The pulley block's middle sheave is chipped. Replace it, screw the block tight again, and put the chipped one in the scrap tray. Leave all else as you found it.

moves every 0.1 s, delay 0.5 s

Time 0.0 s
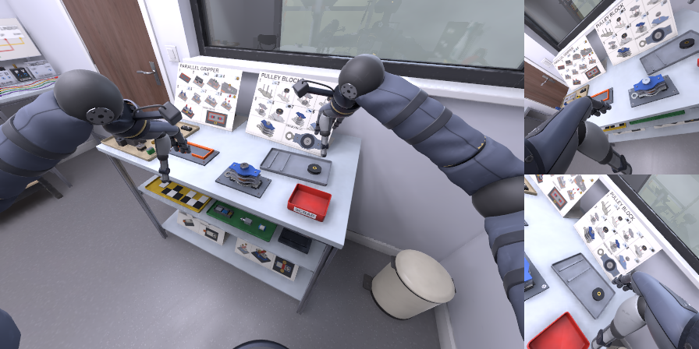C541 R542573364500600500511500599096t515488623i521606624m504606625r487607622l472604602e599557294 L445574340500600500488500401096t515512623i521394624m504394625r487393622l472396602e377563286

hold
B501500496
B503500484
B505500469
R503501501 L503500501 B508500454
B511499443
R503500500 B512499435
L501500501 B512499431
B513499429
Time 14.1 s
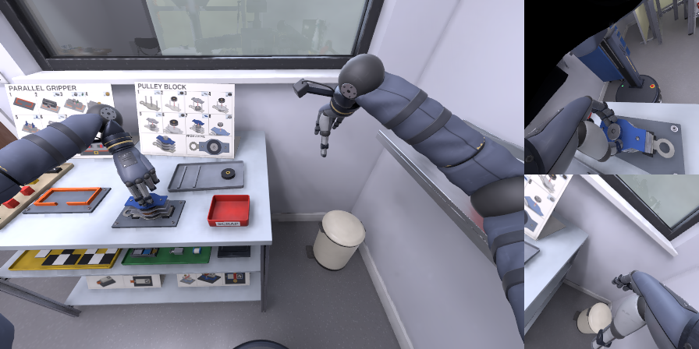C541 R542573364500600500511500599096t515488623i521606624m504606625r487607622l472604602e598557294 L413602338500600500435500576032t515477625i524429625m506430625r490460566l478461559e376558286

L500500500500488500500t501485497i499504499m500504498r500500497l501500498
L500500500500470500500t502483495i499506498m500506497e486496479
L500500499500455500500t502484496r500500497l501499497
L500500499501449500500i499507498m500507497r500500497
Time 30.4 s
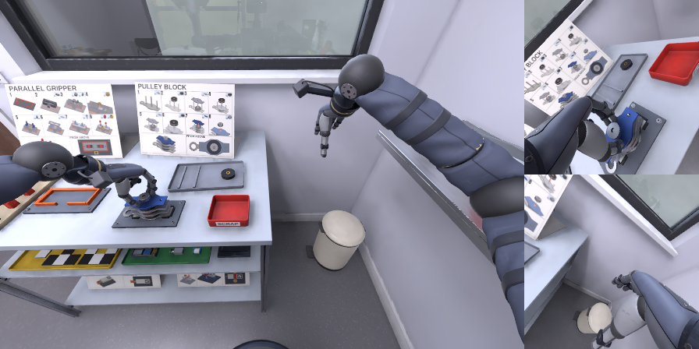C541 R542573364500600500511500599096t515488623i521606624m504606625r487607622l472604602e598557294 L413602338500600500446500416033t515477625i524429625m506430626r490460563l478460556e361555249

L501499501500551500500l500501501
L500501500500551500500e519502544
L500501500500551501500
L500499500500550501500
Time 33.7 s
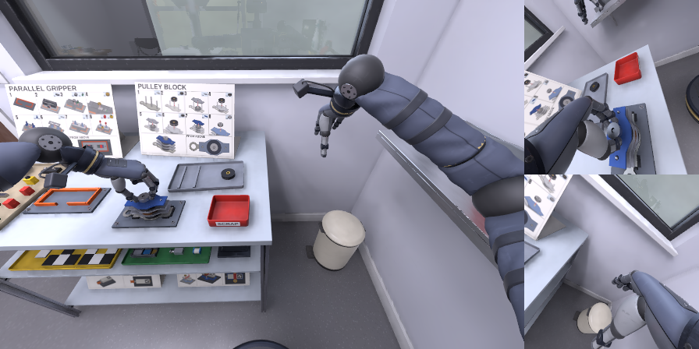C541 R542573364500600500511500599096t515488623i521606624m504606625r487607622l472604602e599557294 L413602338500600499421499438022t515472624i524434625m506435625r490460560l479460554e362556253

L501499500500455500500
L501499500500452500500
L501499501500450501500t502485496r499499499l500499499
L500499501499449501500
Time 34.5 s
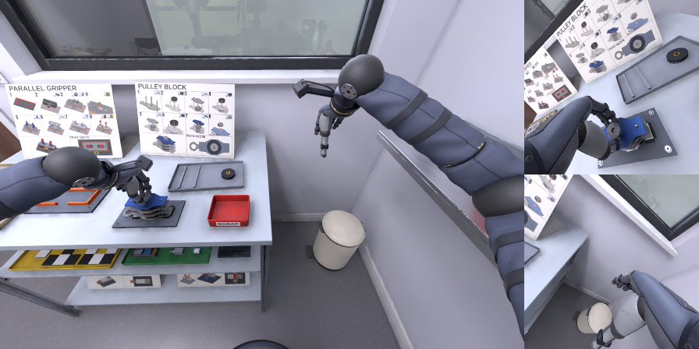C541 R542573364500600500511500599096t515488623i521606624m504606625r487607622l472604602e599557294 L413602338501600500542500409022t515472624i524435625m506435625r490458557l478458551e363557260

L500499499
hold
hold
hold
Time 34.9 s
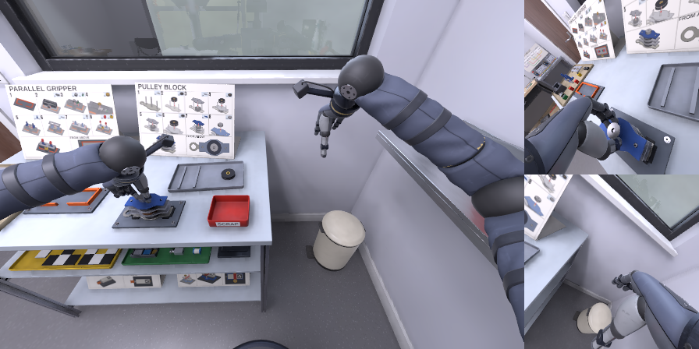C541 R542573364500600500511500599096t515488623i521606624m504606625r487607622l472604602e598557294 L413602338500600501589500455022t514472624i524435625m506435625r490458556l478458551e371558278

hold
L500498500
hold
hold
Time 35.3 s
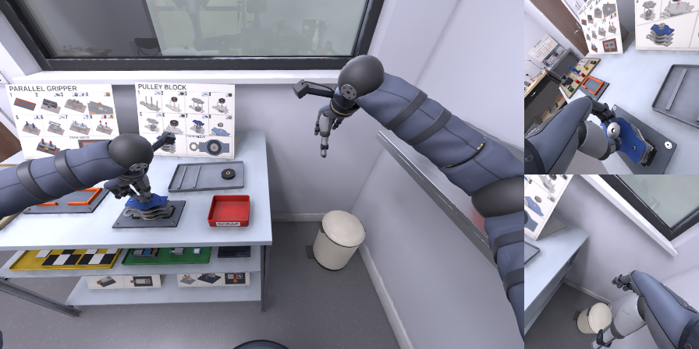C541 R542573364500600500511500599096t515488623i521606624m504606625r487607622l472604602e599557294 L413602338500600500590500457022t515472624i524435625m506435626r490458556l478458551e371558279

Lt502491498i499505499m500504499r500499500
L500498499500502500500t500498500i500501500m500501500r500499500
L500498500500507500500t500501500i500499500m500499500r500501500
L500499500500514500500t500502500i500498500m500498500r500501500
L501500499500529500500t500503500i500496500m500496500
L500500499500543500500t500503500i500496500
L500500499500550500500m500497500
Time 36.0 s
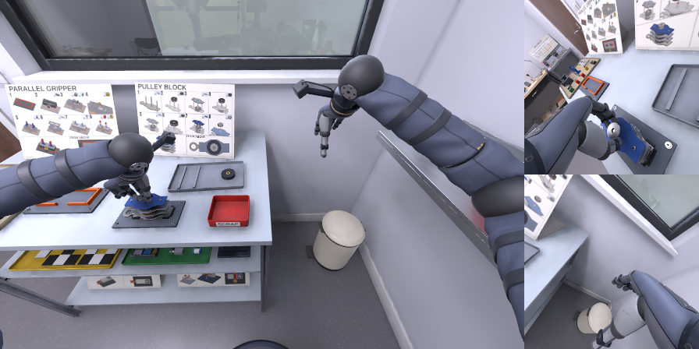C541 R542573364500600500511500599096t515488623i521606624m504606625r487607622l472604602e599557294 L413602337500600500590500456024t515473624i524434626m506435626r490457556l478458551e371558278

L500500499500551499500t500501500r500500503l500501501
L500500499500549499500r500501504l501503503
L500500500501547499500m501500499r500501508l501502506
L500500500501545499500i499500500r500501506l500501504
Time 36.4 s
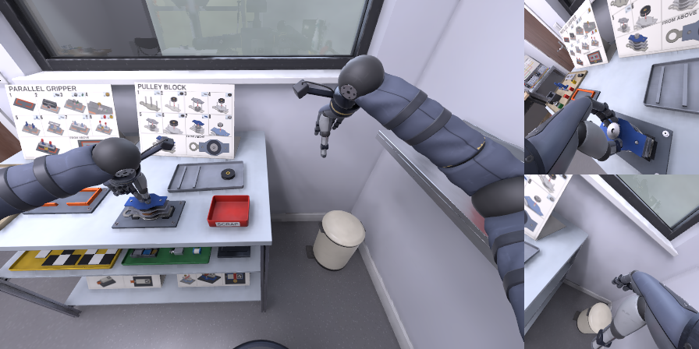C541 R542573364500600500511500599096t515488623i521606624m504606625r487607622l472604602e599557294 L413602338500600500565500424030t515476625i524431626m506431626r490458556l478458551e366558268

L500500500501543499500l500500502
L499500500500542499500r500500502l500500502
L499500500500542499500r500500502
L500500500500543499500
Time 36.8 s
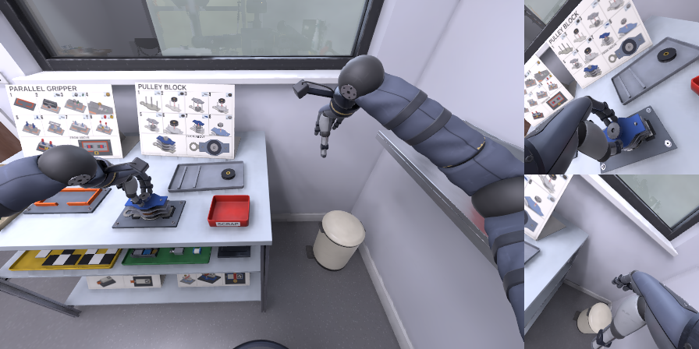C541 R542573364500600500511500599096t515488623i521606624m504606625r487607622l472604602e599557294 L413602338499600499497499400033t515477625i524430626m506430626r490459560l479460554e361556251

L501500500500546500500l500500502
L501500500500550500500
L500500501500551500500
L500500501500551500500l501501501e513501543
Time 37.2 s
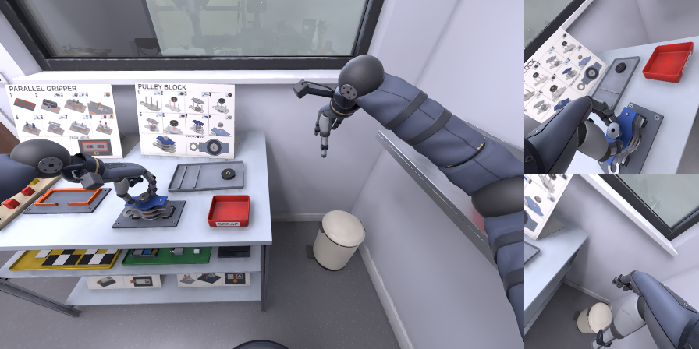C541 R542573364500600500511500599096t515488623i521606624m504606625r487607622l472604602e599557294 L413602337500600500438500422033t515477625i523430626m507430625r490460565l478460557e361555249

L501500500500551500500
L500499500500551500500
L500501499499551501500e522500542
L500501500500548501500
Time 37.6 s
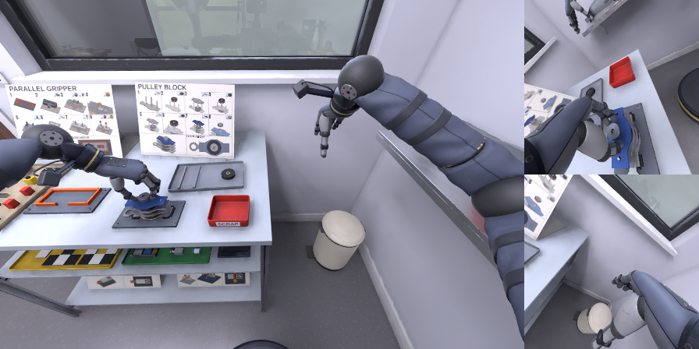C541 R542573364500600500511500599096t515488623i521606624m504606625r487607622l472604602e599557294 L413602338500600500401500483033t515477625i523430626m507430625r490460566l478460559e364558263

L500500500500530501500
hold
L499500499
L499500499500500501500
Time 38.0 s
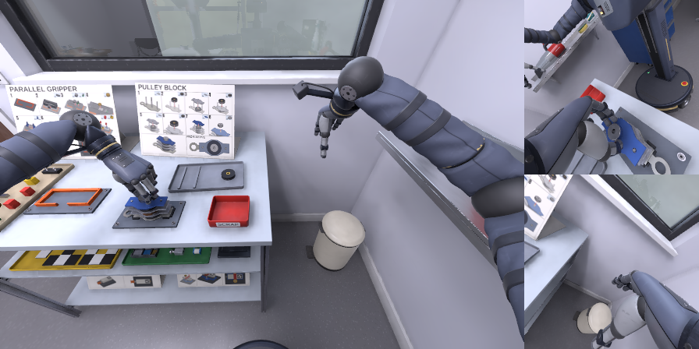C541 R542574364500600500511500599096t515488623i521606624m504606625r487607622l472604602e599557294 L413602337501600500417501556033t515477625i523430626m507430625r490460566l479461560e372558280

L500500500t500495500i500505500m500504500
Lt500494500i500506500m500505500
L500500500500499500500t500494500i500506500
L500500500500498500500t500500499i500506500m500505500
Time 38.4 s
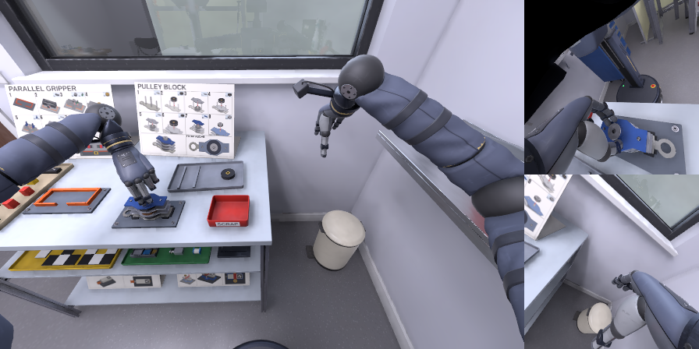C541 R542573364500600500511500599096t515488623i521606624m504606625r487607622l472604602e599557294 L413602338501600500434500576033t515477625i523430626m507430625r490460566l479461560e376558286

L500500500500498500500i500501499m500502500
L500500500500497500500t501492498i500504499m500502499l500500499
L500500500500492500500t502485497i499506498m499504498r500500497l500500498
L500500500500476500500t502481496i499508498m499506497l501500497
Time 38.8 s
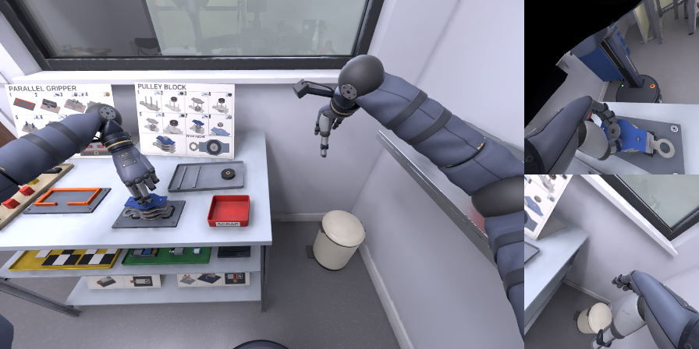C541 R542573364500600500511500599096t515488623i521606624m504606625r487607622l472604602e599557294 L413602338500600500434500575026t515475625i524434626m507434625r490460566l479461560e376558285

L500499499500458500500t502483496r500500497
L500499499500450500500r500500497l501499497
L500499499500449500500i498509498r500500497
L500499499500448500500t503485496l500500498
